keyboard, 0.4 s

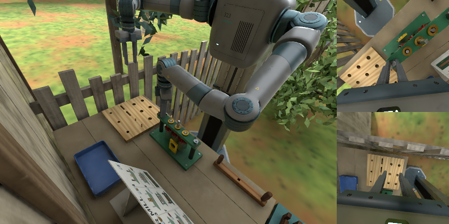R -182 388 861, 0 100 0, 74 0 68, 45. L 17 546 610, 0 100 0, 17 0 -99, 19. Base. Camera 683, 6 66 75, 100 -9 0

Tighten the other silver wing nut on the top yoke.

L> e31 x19
